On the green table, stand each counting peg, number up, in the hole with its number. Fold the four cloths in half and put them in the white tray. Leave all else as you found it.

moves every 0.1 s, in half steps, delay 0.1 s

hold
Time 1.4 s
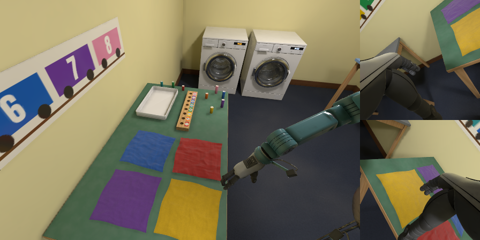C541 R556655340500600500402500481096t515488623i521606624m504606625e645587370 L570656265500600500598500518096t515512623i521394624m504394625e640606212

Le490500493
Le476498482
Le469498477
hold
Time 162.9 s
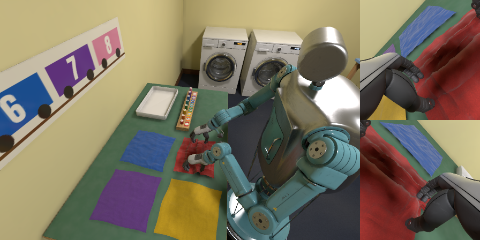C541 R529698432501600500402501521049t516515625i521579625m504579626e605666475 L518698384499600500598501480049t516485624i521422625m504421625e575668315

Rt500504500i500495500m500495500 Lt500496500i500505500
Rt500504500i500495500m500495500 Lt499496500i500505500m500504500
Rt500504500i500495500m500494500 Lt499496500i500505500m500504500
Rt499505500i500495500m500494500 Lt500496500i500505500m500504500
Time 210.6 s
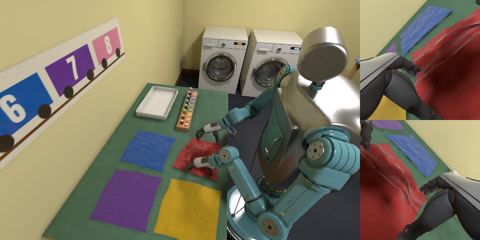C541 R538690428493600502402493521096t516488623i521604625m504606626e613670472 L525699381496600501598504479096t515514622i521398625m504394625e583670311

R424498524500498504500t499500500e457482506
R424498521500500504500e459482505 Lt501495502
R424498521500500504500
R424498521501500506500 Lt501494502
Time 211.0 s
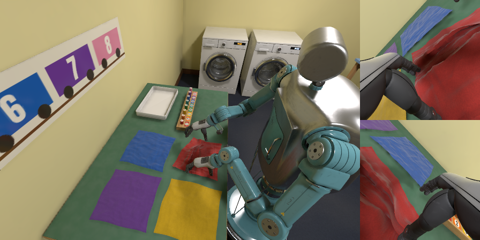C541 R521689433491600502403491521096t515488623i521604625m505607626e604667473 L525699381496600501598504479096t515513623i521398625m504394625e583670311

R431506521
R451522515500500504500 Lt501494501
R471532510
R487530505
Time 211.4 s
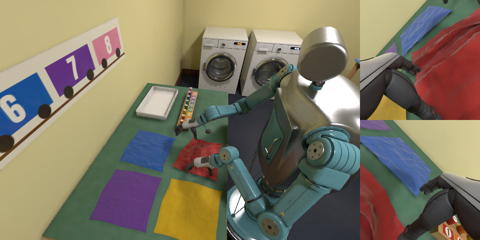C541 R509692436488599503403488520096t515488623i521604625m505607626e597664471 L525699381496600501598504479096t515512623i521398625m504394625e583670311

R496520500
Lt501495501
hold
hold
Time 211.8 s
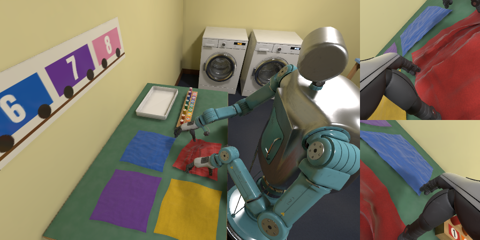C541 R507696437488599503403487521096t515488623i521604625m505607626e597664471 L525699381496600501598504479096t516510623i521398625m504394625e583670311

hold
Lt501498500
hold
hold
hold
Lt501498500
hold
hold
hold
hold
hold
hold
hold
Lt500498500
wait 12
R500502500
R500504500
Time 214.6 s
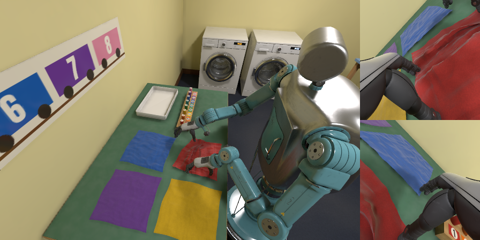C541 R508696437488599503403487520096t515488623i521604625m505607626e597664471 L525699381496600501598504479096t516510622i521397625m504394625e583670311

hold
R498504501
R498506501
hold
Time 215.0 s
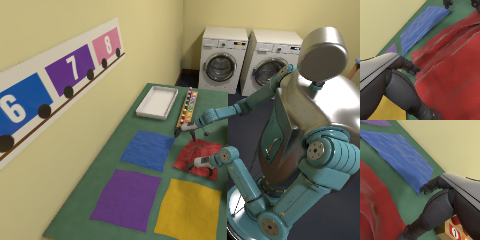C541 R507696437488599503403487520096t515488623i521604625m505607626e598665471 L525699381496600501598504479096t516510622i521397625m504394625e583670311

R500504500
R500504500
R498506501
R496506500
